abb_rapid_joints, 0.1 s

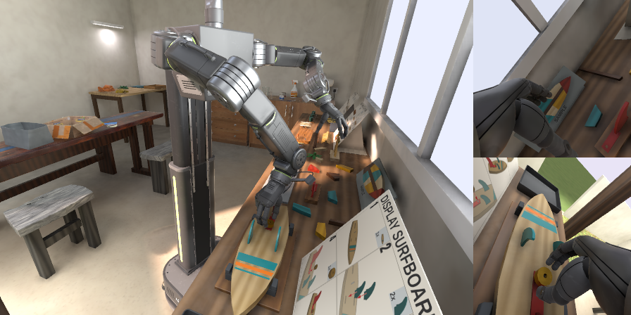R joints 80 10 -134 82 -100 81 -3, 439 -146 77, 0 0 -100, -10 -100 0, 34, tips 13 16 104, 20 63 105, 6 63 106, -8 33 53, -18 33 48. L joints 94 73 -117 134 36 -60 80, 433 255 260, -1 0 -100, -100 -2 1, 81, tips 13 10 103, 18 -89 104, 3 -90 105, -11 -90 102, -24 -88 86. Torso joints 899. Base. Camera 738 -643 517, -61 69 -39, 75 66 2
T_ROB_R: MoveAbsJ [80.0,9.7,-133.7,82.5,-99.6,80.8,-3.2], vmax, fine, tool0;
T_ROB_R: g_MoveTo 34.2;
T_ROB_R: Set_thumb [12.6,16.0,104.5];
T_ROB_R: Set_index [19.8,62.6,105.4];
T_ROB_R: Set_middle [5.8,63.1,105.7];
T_ROB_R: Set_ring [-7.8,33.3,52.8];
T_ROB_R: Set_little [-17.9,32.8,47.8];
T_ROB_L: MoveAbsJ [93.8,73.3,-117.1,134.0,35.8,-60.5,79.6], vmax, fine, tool0;
T_ROB_L: g_MoveTo 80.6;
T_ROB_L: Set_thumb [12.7,10.4,103.3];
T_ROB_L: Set_index [17.7,-89.0,104.3];
T_ROB_L: Set_middle [3.3,-89.5,105.2];
T_ROB_L: Set_ring [-10.5,-90.1,102.1];
T_ROB_L: Set_little [-23.6,-87.9,85.7];
Set_torso [899.3];
Set_base [0.0,0.0,0.0];

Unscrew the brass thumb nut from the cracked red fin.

T_ROB_R: MoveAbsJ [78.4,9.1,-131.3,68.3,-76.8,82.0,10.1], vmax, fine, tool0;
T_ROB_R: g_MoveTo 33.9;
T_ROB_R: Set_thumb [12.7,15.3,104.5];
T_ROB_R: Set_index [19.8,62.9,105.4];
T_ROB_R: Set_middle [5.8,62.9,105.8];
T_ROB_R: Set_ring [-8.3,33.4,54.6];
T_ROB_R: Set_little [-17.4,32.5,49.1];
T_ROB_L: MoveAbsJ [93.8,73.3,-117.2,134.1,35.7,-60.5,79.7], vmax, fine, tool0;
Set_base [-0.1,-0.1,0.0];
